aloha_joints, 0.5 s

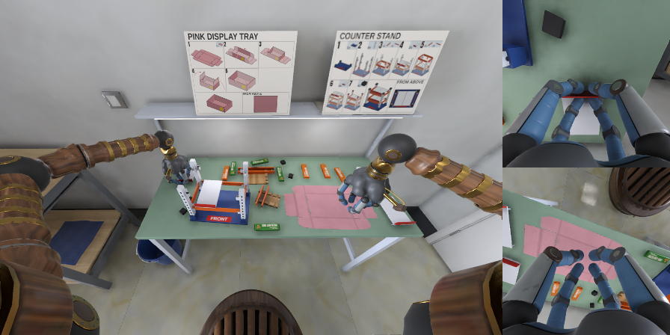R joints 84 81 -89 133 84 -97 -17, 474 -397 188, 0 0 -100, 43 90 0, 21, tips 0 -20 179, 20 0 179, 0 21 179, -21 0 179. L joints 53 86 -109 86 87 -71 -6, 727 391 33, 0 0 -100, -76 65 0, 19, tips 0 20 179, 19 0 179, 0 -19 178, -19 0 179. Torso joints 319. Base. Head 0 46. Camera 117 -1 765, 69 0 -72, 0 -100 0
[0.932, 1.506, -1.900, 1.509, 1.520, -1.239, -0.109, 0.10, 0.000, 0.020, 0.179, 0.019, 0.000, 0.179, 0.000, -0.019, 0.178, -0.019, 0.000, 0.179, 1.471, 1.410, -1.552, 2.322, 1.463, -1.689, -0.289, 0.11, 0.000, -0.020, 0.179, 0.020, 0.000, 0.179, 0.000, 0.021, 0.179, -0.021, 0.000, 0.179, 0.319, 0.000, 0.000, 0.000, 0.000, 0.799]

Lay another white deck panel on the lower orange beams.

[0.931, 1.504, -1.901, 1.507, 1.519, -1.238, -0.109, 0.04, 0.000, 0.013, 0.179, 0.013, 0.000, 0.179, 0.000, -0.015, 0.178, -0.014, 0.000, 0.179, 1.471, 1.410, -1.552, 2.321, 1.463, -1.689, -0.289, 0.11, 0.000, -0.020, 0.179, 0.020, 0.000, 0.179, 0.000, 0.021, 0.179, -0.020, 0.000, 0.179, 0.319, 0.000, 0.000, 0.000, 0.000, 0.799]
